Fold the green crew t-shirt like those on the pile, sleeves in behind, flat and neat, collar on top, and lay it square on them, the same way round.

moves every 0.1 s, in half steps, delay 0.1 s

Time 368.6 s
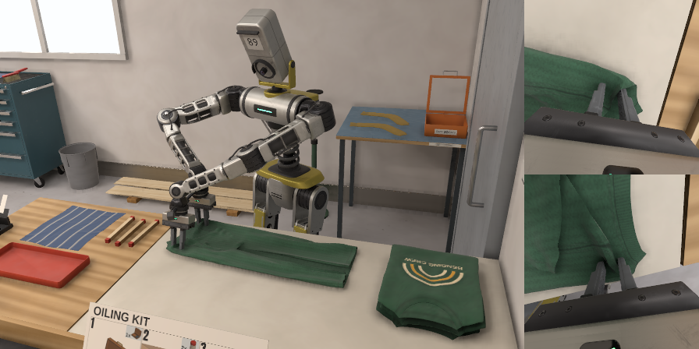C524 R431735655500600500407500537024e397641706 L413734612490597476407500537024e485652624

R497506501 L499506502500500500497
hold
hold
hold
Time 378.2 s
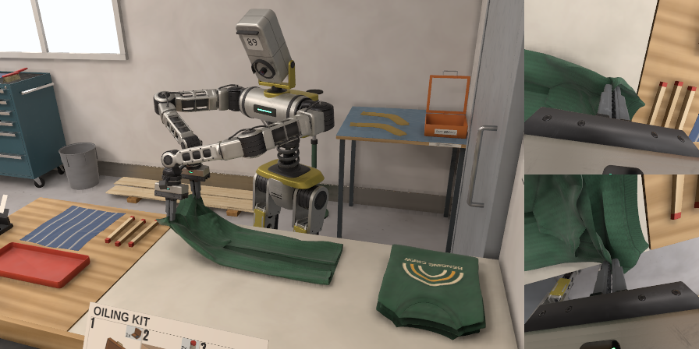C524 R428703653500600501407499537005e394624711 L411703609490597477407500537003e486634612

R504500493 L507500492500498500500 B500500485
R506500489498496499500 L510500489500496500500 B500500482
R507500485500494500500 L514498482500496500500 B500500480
R508500482500494500500 L518498476500494500500 B500500480
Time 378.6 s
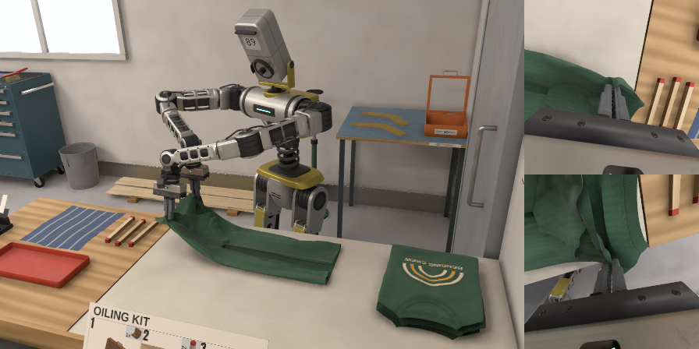C524 R427703655500600501408500539005e395624715 L409703612490597477408500539003e484634611

R511500478500494500500 L521500475500494500500 B500500480
R511500478499494502500e505494477 L523502474500494500500 B500500480
R511500478499492502500e505494477 L523500474500492500500 B500500482
R511498480500492500500e505498477 L521500475501492498500 B500500485
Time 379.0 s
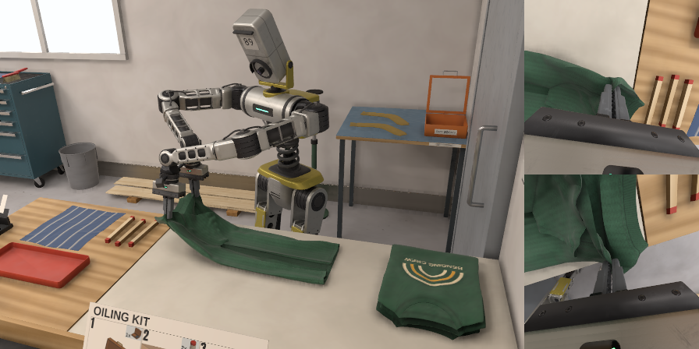C524 R427703656499600501409499540005e397624717 L408703613489597477409499540003e482633608

R511500480500494500500 L518500476501494498500 B500500489
R507500483500496500500 L517502480500494500500 B500500493
R507500485500496500500 L516502484
R506500487500496500500 L511498485500496500500
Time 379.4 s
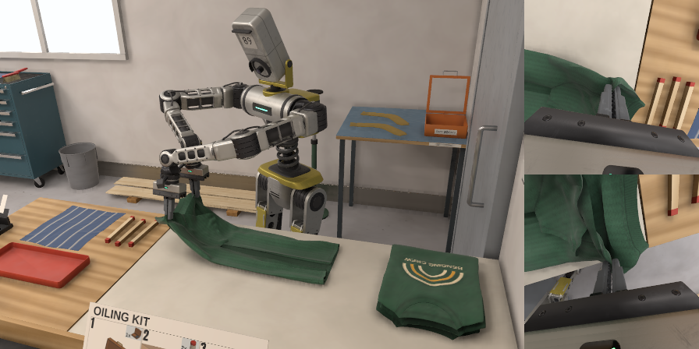C524 R427703655500600501408499539005e399624717 L409703612490597477408500539003e482633605

R505500491 L507498490
R503500497500498500500 L504500495
L503500499
R500500500
